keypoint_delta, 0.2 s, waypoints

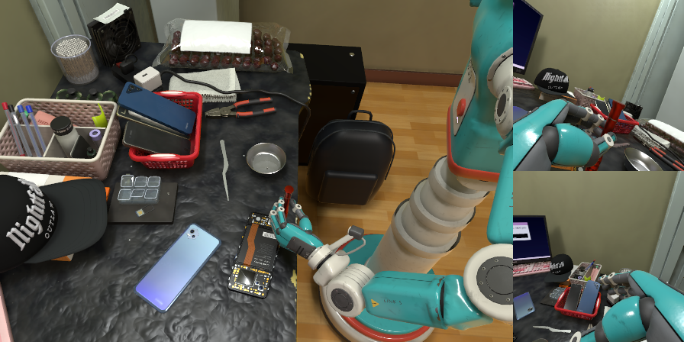R 65 288 686, -17 61 -77, -98 -5 17, 63, tips 10 -8 81, 14 69 82, 3 70 83, -8 70 80, -19 69 68. L 63 538 340, -10 10 99, 96 27 7, 6, tips 13 -26 81, 13 -43 84, 2 -41 84, -8 -38 80, -14 -26 40. Camera 632, 2 80 60, 100 -2 0

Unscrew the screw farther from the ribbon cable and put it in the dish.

R500500500500500500500500500 L508501501478498499489501497t498487494i500511497m500506498r500501500l501500500
